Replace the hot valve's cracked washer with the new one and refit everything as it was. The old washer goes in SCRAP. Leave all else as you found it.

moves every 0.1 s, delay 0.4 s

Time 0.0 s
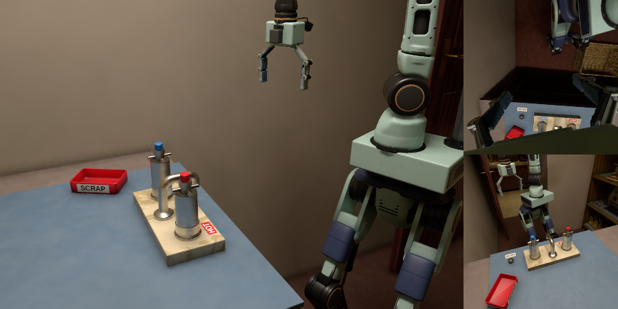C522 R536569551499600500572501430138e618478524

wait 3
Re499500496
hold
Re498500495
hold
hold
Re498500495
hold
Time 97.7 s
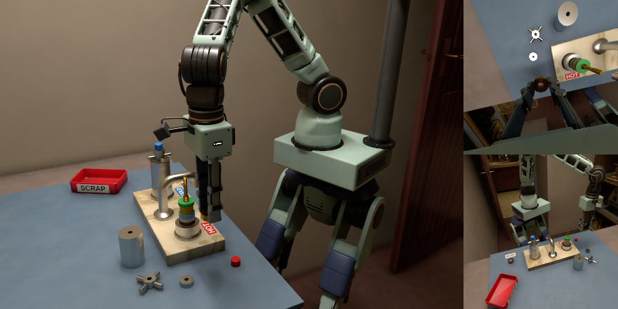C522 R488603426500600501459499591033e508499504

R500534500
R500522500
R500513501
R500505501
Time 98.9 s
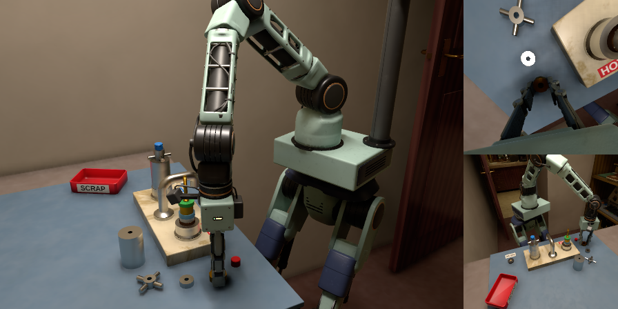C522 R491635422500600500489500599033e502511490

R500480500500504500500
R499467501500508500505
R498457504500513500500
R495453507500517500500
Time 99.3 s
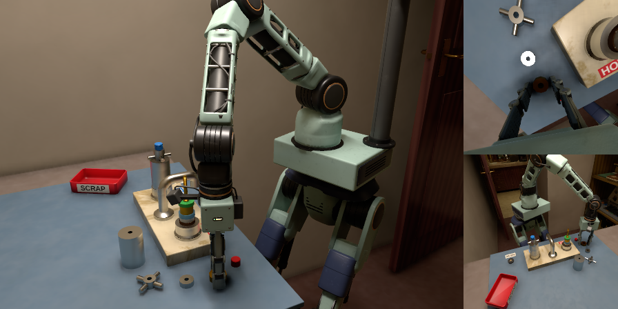C522 R491635422500600500489500599046e502511489

R494452510500518499500
R491455515501517499500
R487457520501517500500
R485461524501517500500
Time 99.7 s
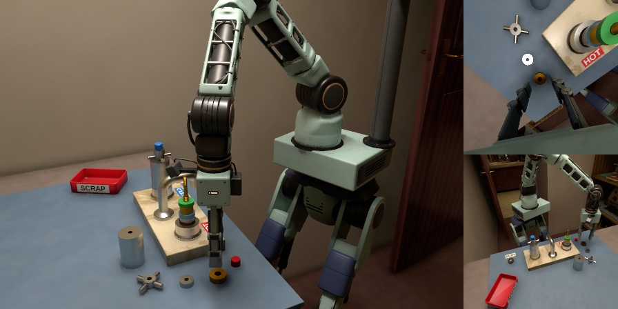C522 R490619423499600500505500600051e507504494

R483465529501517500500
R480471533500517499500
R478476537500518499500
R479486535501517500500
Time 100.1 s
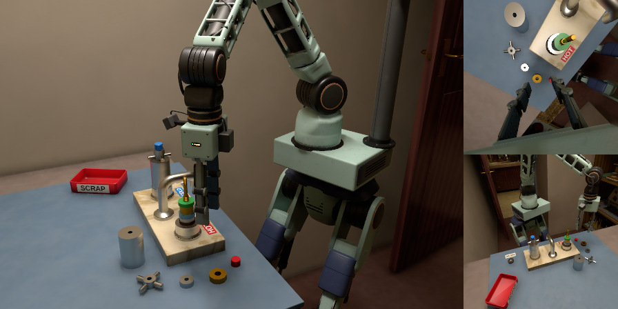C522 R485600430499600500531500595051e515494503

R484496528501517500500
R489502518501513500500
R495502508501506500500
hold
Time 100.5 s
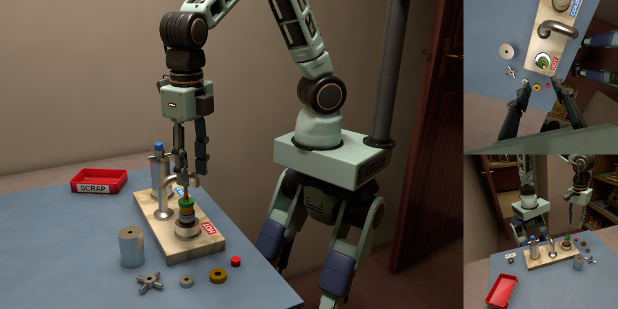C522 R478588443500600499552500585051e523488512

hold
hold
R500510500
R500521500
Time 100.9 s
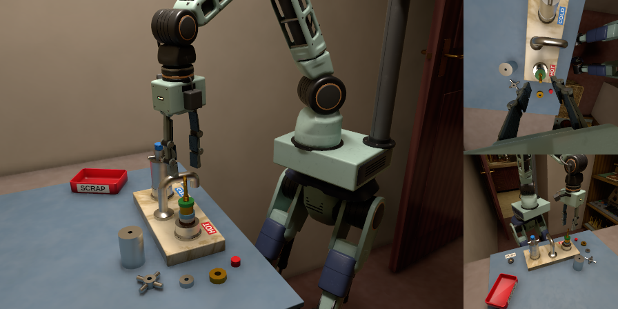C522 R472588452500600500567500574051e524487515

R500533500
R500539500
R500542500
R500538500e482511496
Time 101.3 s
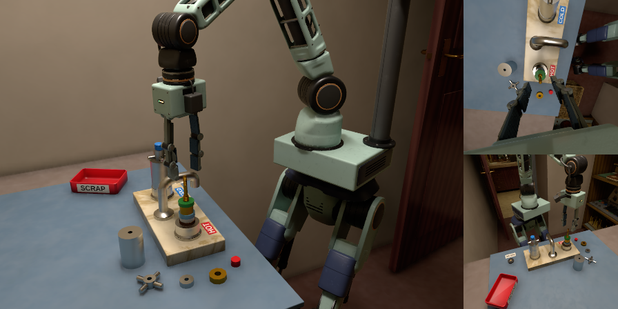C522 R473589452500600500567500574051e524487515

R500529500
R500518500
R501508500
hold
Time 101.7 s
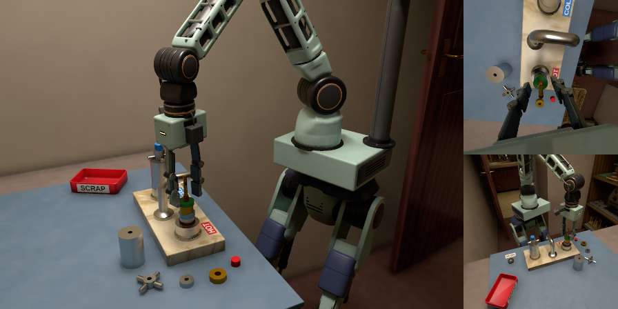C522 R472608452501600501567499574051e517491512

hold
R500500500500500500491
hold
hold
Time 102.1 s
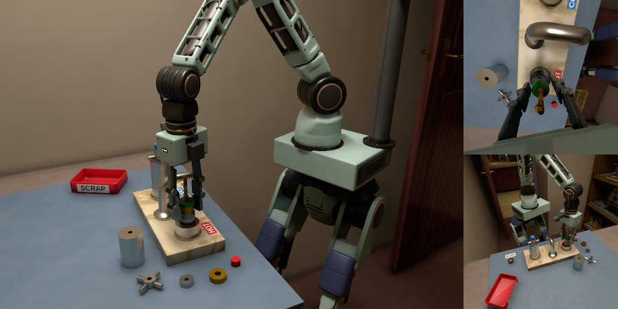C522 R473614452500600500567499574051e512494511

hold
R500500500500500500460
R500500500500500500460
R500500500500500500463
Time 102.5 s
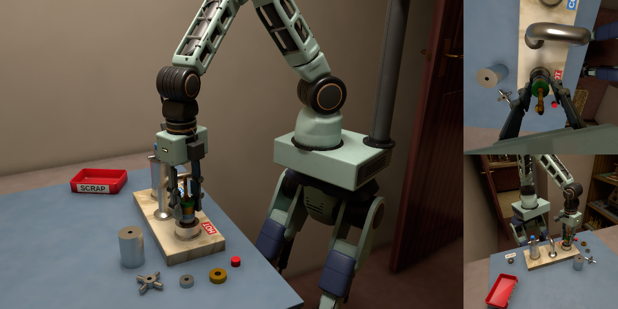C522 R473614452500600500567500574042e513494511

hold
hold
hold
hold
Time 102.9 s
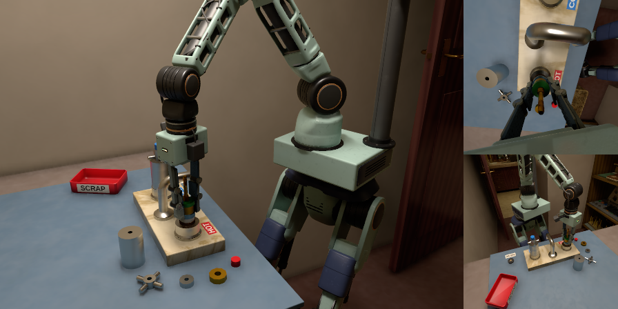C522 R473614452500600500567500574034e513494511

hold
R500493500
R500484500
R500474500
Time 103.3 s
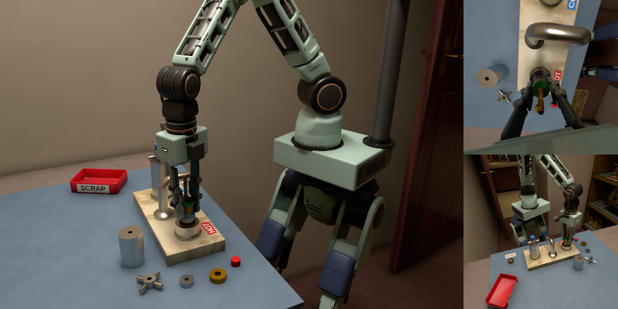C522 R473614452500600500567500574033e513494511

R500467500
R500463500
R500462499
R500466499500500500500
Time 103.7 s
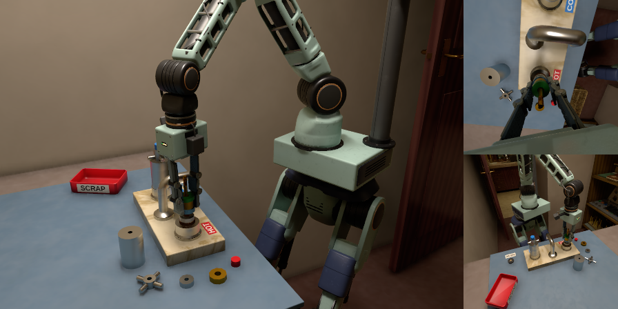C522 R473610452500600500567500574033e514493511

R500471498500501500500
R500478492500503500500
R500486483500506500500
R500494471500507500500
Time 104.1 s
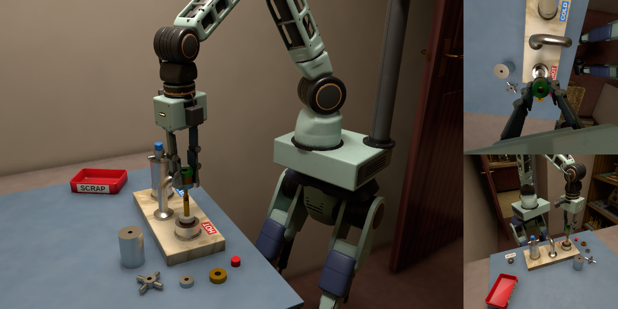C522 R473594452500600500567500574033e521488514

R500500461500507500500
R501506456500507500500
R501511456500507500500
R500515458500507501500
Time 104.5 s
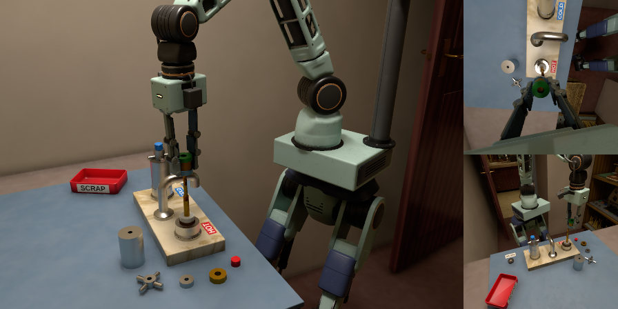C522 R473585446500600500572500570033e523487514

R500519459499507501500
R501524462499507500500
R501528464499508500500
R501532468499507501500
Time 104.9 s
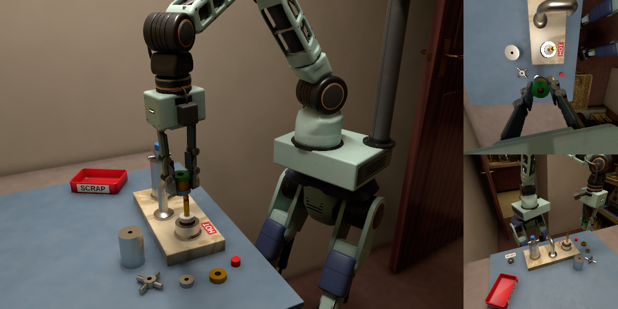C522 R473588428500600501579499562033e516494502

R500535473500507501500
R500538478499507501500
R500541483499507500500
R501543490499507500500
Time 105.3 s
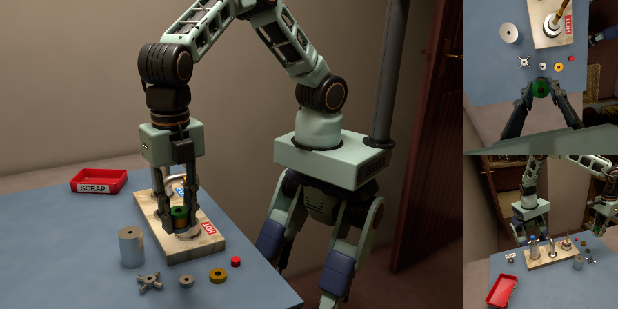C522 R474598413501600501585499553033e510505489

R500543495500506501500
R500537498500503501500
R501531500499501500500
R501521501
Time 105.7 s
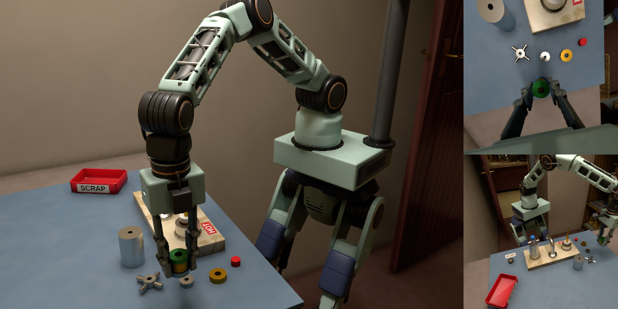C522 R474617402501600501590499543033e507515478

R500512501e494507499
R500506500
hold
hold
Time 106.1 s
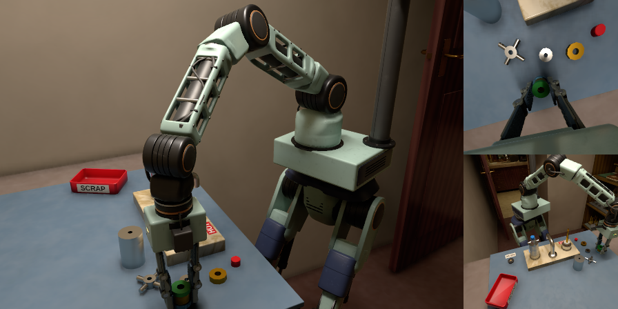C522 R474632401500600500592500539033e505523473

R499502500500500500513
hold
hold
hold
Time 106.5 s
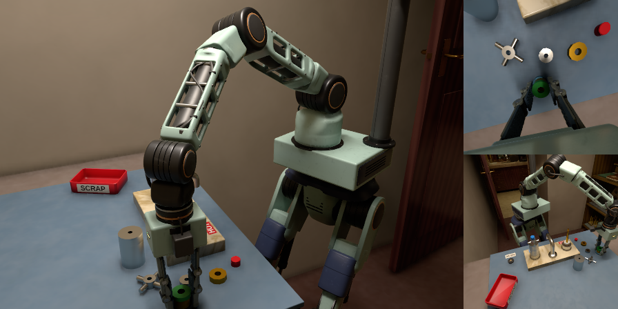C522 R474634401500600500592500539033e503524473

hold
hold
R500493500
R500480500
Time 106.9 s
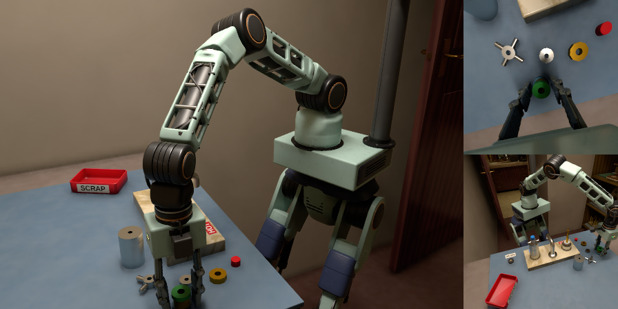C522 R474635401500600500592500539046e503525473

R500466501500504500500
R500457503501510500500
R500452508501515500500
R500453515500518500500
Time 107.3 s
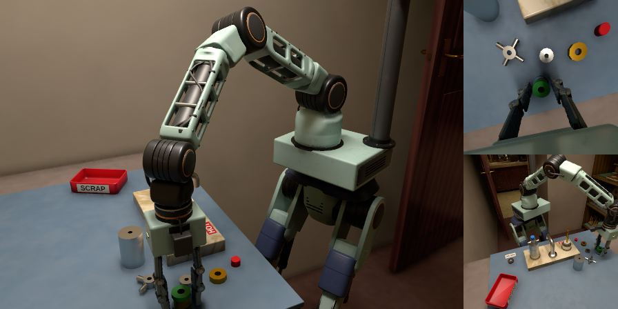C522 R474633401500600500592500539046e503524473

R499456524500519500500
R499461531501520500500
R499466536501520500500
R499470540500519499500
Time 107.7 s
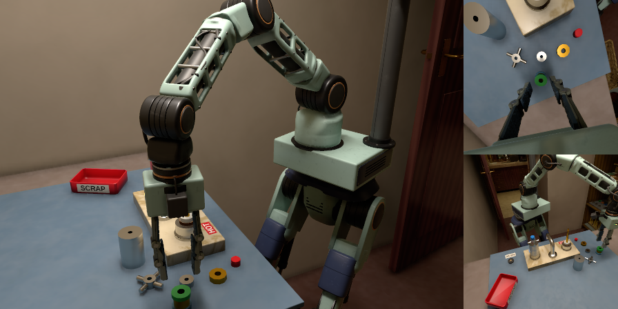C522 R474616403500600500597500526046e507515478

R499474544500519499500
R499479546501519500500
R499484547501519500500
R499487548501520499500
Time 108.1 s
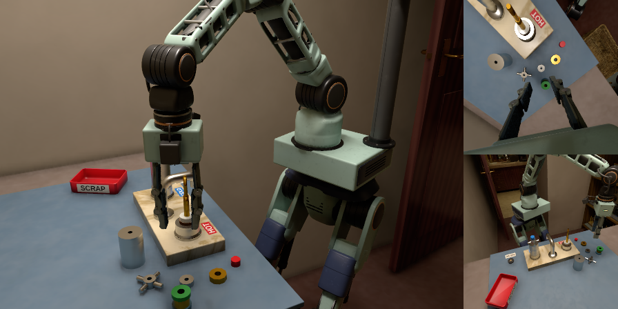C522 R474597418500600500600500493046e514501489

R499492544501519499500
R499498536501519499500
R500501523501515500500
R500501510501507500500
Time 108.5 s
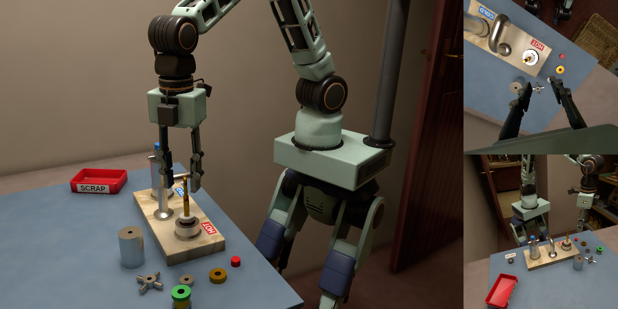C522 R473589436499600499595500468046e523490502

hold
hold
R500511500500502500500
R500524500500504500500
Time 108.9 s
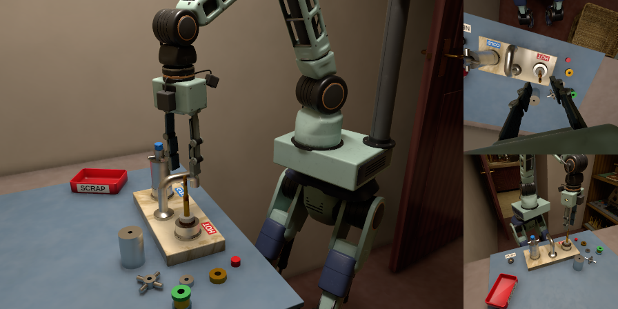C522 R473587452500600499582500442046e530485510

R500536500500504500500
R499542499500504500500
R500544500500505500500
R501541500500504500500
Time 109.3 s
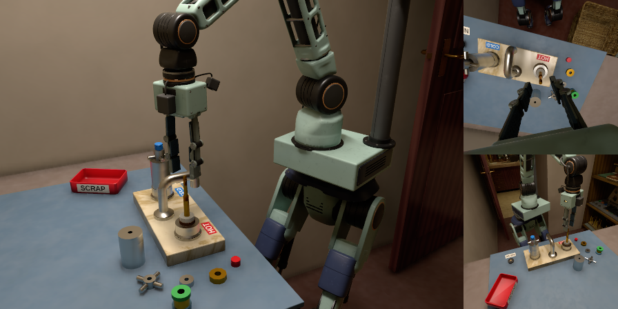C522 R473591452500600500580500440046e530486509

R500532500500503501500
R500520500500502501500
R500509500
R500503500500501500500
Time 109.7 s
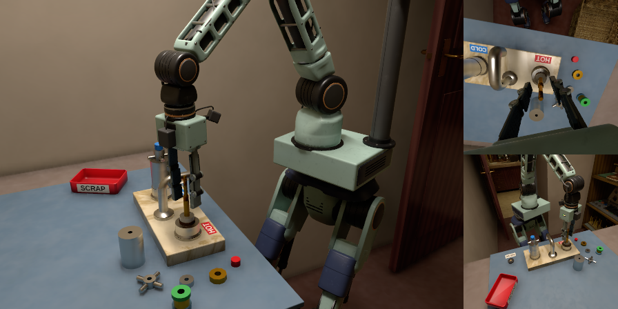C522 R473609452501600500576500435046e523490505

hold
R500500500500500500492
hold
hold
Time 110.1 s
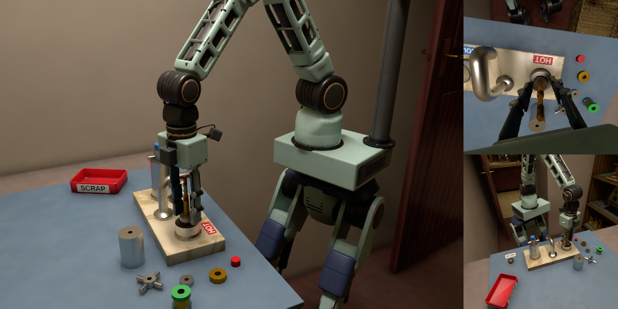C522 R472617452500600500574500433046e519492502

hold
R500499500500500500461
hold
R500500500
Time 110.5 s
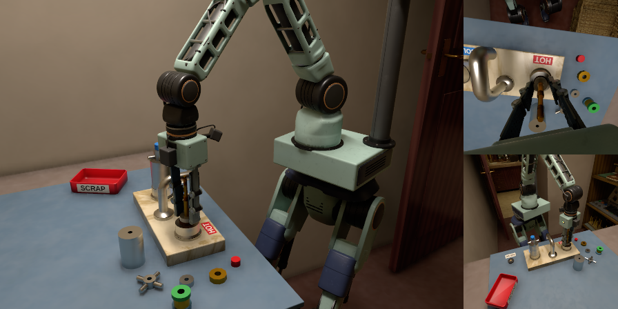C522 R472617452500600500574500433038e519493502

hold
hold
hold
hold
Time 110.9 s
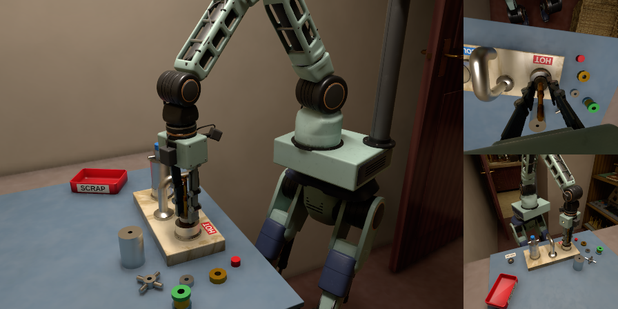C522 R472617452500600500574500433030e519492502

hold
R500486500
R500471500
R500458500
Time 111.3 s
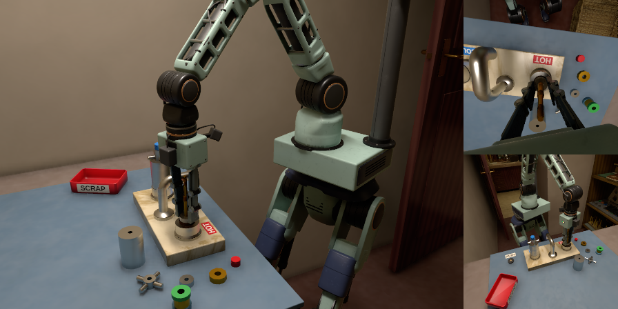C522 R472617452500600500574500433029e519492502

R500453500
R500451499
R501454498
R511468490
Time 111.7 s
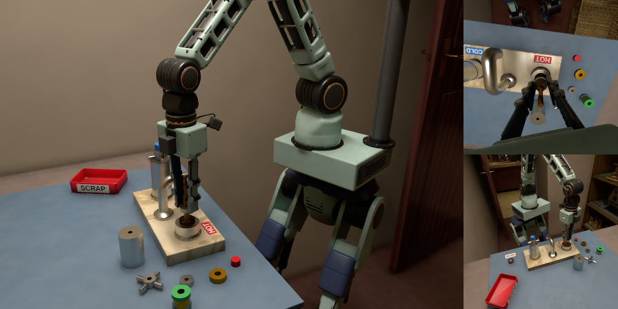C522 R473608452500600500574500433029e522490504

R522483479
R532497470e505500495
R537508467
R538518466
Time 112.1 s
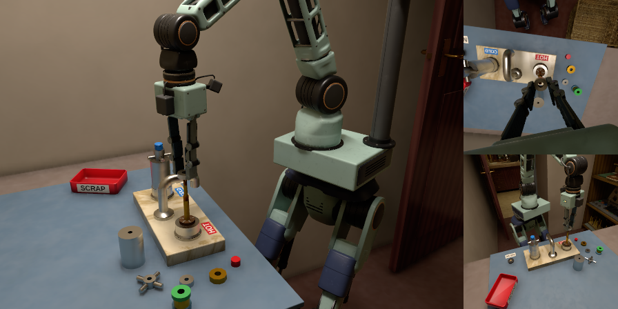C522 R473590451500600500574500433029e530486508

R537524467
R534531470
R530536474
R524542479
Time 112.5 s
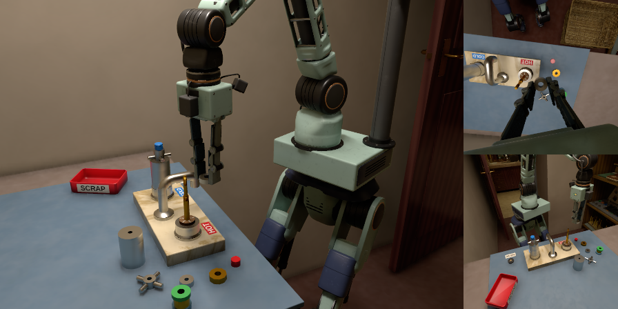C522 R488588438500600500574501433029e533485506

R519546483
R513549488
R508551493
R504547497
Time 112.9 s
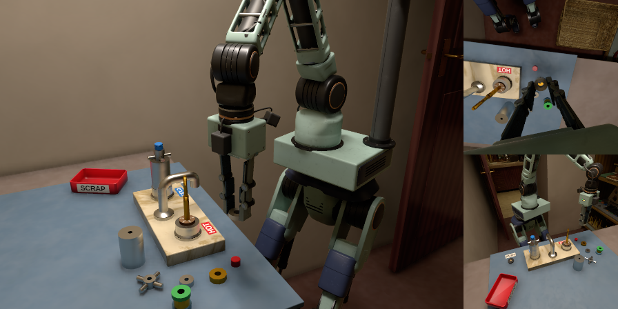C522 R502602426500600501574500433029e532489497

R501539500
R500527501
R500516500
R500506500
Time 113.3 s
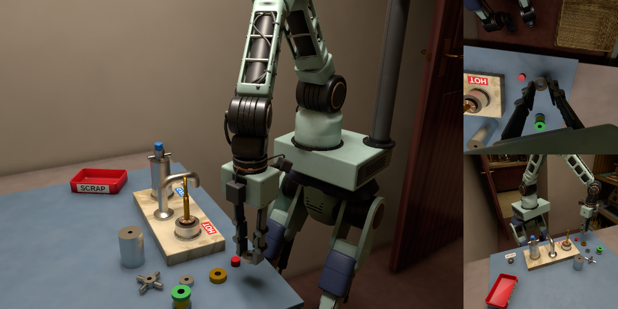C522 R507625421501600500574500433029e527496485

hold
hold
R500501500500500500513
hold
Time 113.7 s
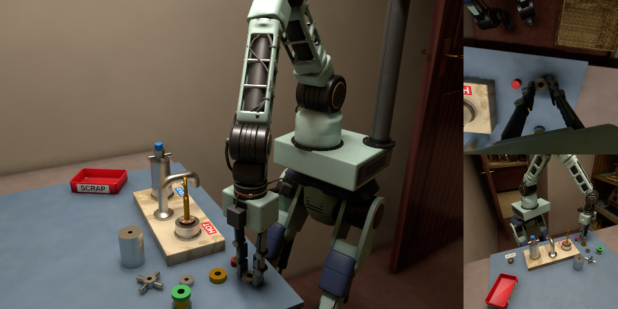C522 R508635421500600500574500433029e524502480

hold
hold
hold
hold
R499492500
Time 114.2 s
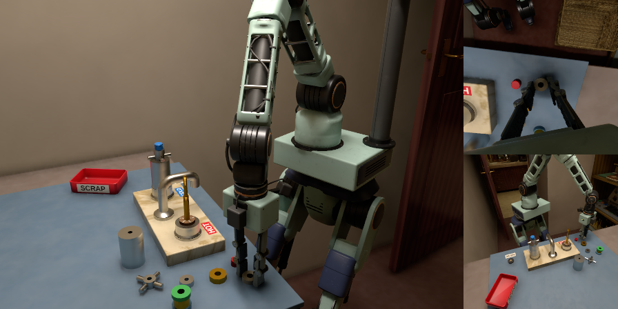C522 R508635421500600500574500433036e524502479

R499478501
R497463502500500500508
R494452505
R490449509
R484450514
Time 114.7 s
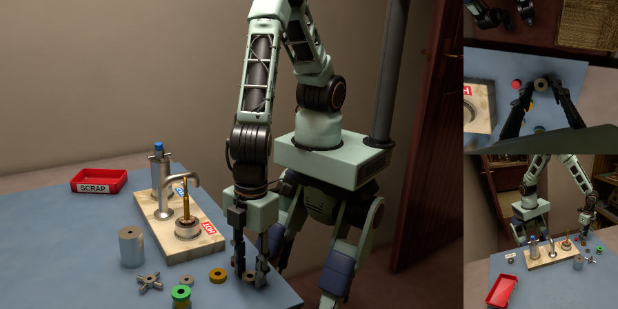C522 R507634421500600500574500433042e524501480

R478455519
R474460523
R470465526
R466469530
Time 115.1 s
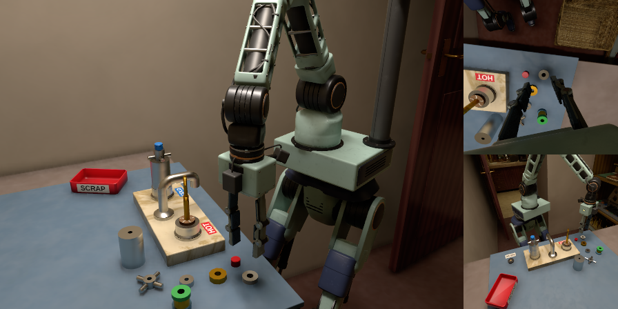C522 R505615423500600499574500433050e529493490

R464476533
R462481534
R464488531
R471495526
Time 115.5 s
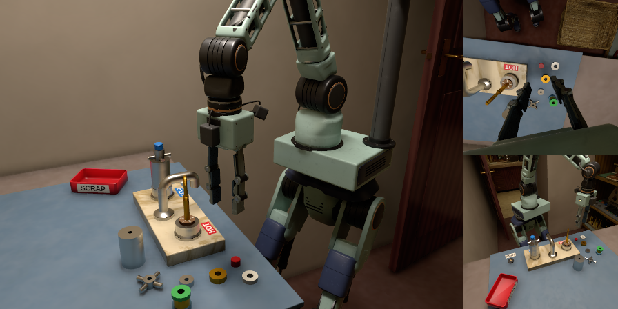C522 R494596433500600499574500433050e532487501

R481500518
R492501507
hold
hold
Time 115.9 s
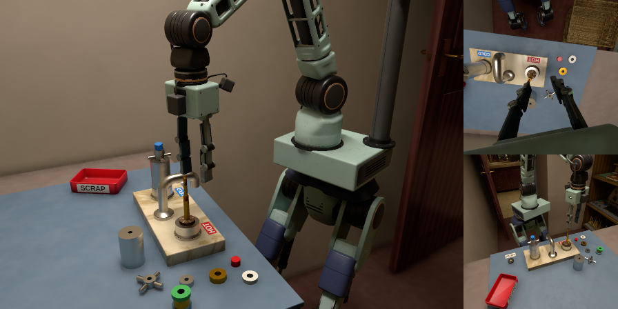C522 R479588446500600500574500433050e532485508

hold
R500512500e494502501
R500525500
R500538500
